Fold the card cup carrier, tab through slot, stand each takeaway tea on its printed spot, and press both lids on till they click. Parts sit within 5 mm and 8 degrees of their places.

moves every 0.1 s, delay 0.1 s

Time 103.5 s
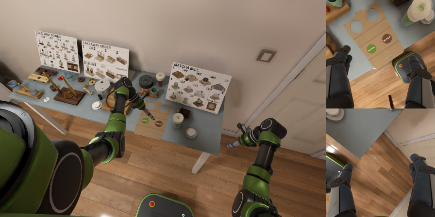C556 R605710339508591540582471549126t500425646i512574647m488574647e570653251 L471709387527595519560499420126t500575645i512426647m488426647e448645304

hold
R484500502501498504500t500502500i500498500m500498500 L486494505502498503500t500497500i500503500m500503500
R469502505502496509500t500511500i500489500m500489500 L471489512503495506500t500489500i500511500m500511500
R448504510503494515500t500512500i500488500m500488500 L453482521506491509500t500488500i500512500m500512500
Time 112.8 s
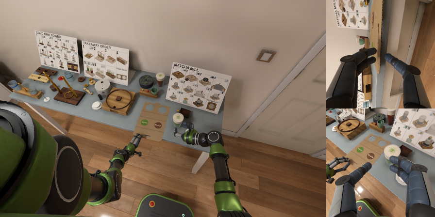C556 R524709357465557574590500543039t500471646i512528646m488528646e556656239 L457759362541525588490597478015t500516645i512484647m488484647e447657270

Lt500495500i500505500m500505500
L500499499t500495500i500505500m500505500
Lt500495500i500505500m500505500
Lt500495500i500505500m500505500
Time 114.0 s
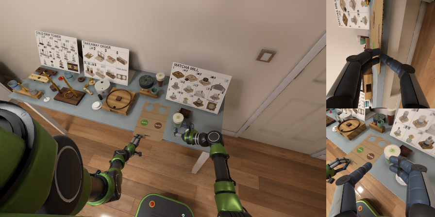C556 R526708356462555574590505542033t500475645i512525646m488525646e556657238 L457756362541520589491598482000t500506644i512493646m488493646e447657268

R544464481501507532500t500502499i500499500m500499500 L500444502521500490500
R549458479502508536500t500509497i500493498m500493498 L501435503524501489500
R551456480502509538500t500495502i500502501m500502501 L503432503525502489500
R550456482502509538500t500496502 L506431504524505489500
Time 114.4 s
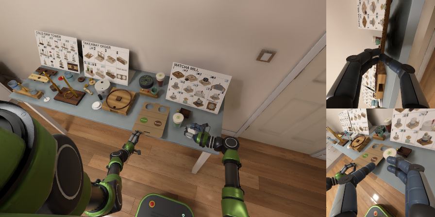C556 R539697351452541578587534536021t500482643i512520645m488520645e557657234 L458739364543498590501600502000t500505643i512493646m488493646e449657259

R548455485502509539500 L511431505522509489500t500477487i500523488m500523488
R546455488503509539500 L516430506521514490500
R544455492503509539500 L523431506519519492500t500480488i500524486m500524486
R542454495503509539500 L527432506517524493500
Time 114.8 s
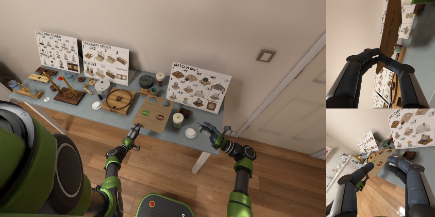C556 R553682347447518583568567529029t500476646i512523646m488523646e558657232 L462717365552473581513596523000t500503642i512492647m488492647e451657255

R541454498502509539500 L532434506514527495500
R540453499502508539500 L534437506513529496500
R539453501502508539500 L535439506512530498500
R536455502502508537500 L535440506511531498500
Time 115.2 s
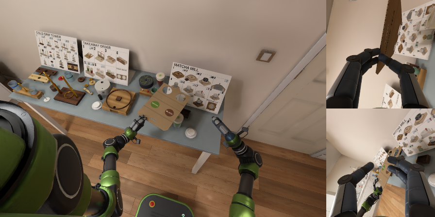C556 R566667347452495588538589525029t500476646i512523646m488523646e558657232 L473697367571460558526592531000t500503642i512492647m488492647e449657259

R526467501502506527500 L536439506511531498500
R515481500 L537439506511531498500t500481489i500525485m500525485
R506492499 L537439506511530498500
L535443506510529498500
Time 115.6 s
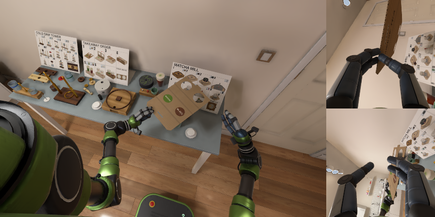C556 R573659347459484590517595525029t500476646i512523646m488523646e558657231 L485678369584454527538587531000t500503642i512492647m488492647e447657269

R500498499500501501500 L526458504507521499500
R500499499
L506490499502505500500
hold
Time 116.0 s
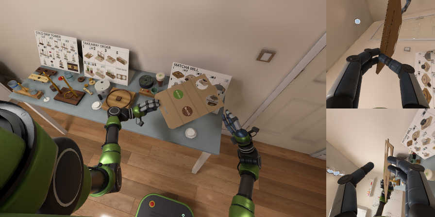C556 R573659347460484590517595525029t500476646i512523646m488523646e557657230 L492668369587452508544585528000t500503642i512492647m488492647e447655277

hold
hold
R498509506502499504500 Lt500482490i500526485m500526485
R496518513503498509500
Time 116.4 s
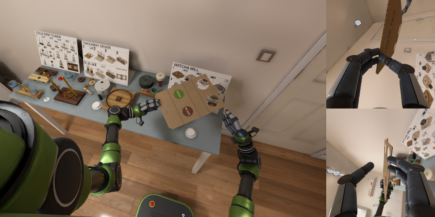C556 R573659348460483590516595525029t500476646i512523646m488523646e557657231 L492667369587452508544585528000t500504642i512492647m488492647e447655277

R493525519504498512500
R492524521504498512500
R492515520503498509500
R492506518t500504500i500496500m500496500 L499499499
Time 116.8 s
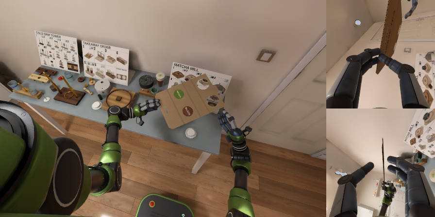C556 R571666354461474588504595530029t500476646i512523646m488523646e562656241 L492667369587452508544585528000t500504642i512492647m488492647e447655277

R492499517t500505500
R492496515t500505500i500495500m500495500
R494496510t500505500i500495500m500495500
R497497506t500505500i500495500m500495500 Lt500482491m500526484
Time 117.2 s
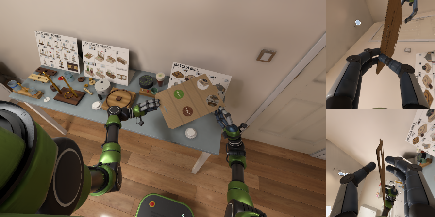C556 R568666359460473588502595530019t500482646i512518646m488518646e563655246 L492667369587452508544585528000t500504642i512492647m488492647e447655277

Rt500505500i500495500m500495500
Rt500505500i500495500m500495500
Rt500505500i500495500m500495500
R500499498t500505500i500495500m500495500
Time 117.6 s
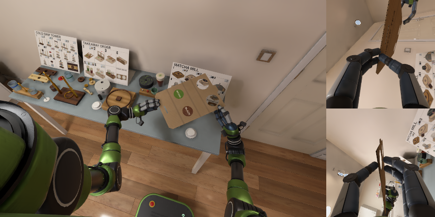C556 R568665360460473588502595530008t500487646i512512647m488512647e563655246 L492667369587452508544585528000t500504643i512492647m488492647e447655277

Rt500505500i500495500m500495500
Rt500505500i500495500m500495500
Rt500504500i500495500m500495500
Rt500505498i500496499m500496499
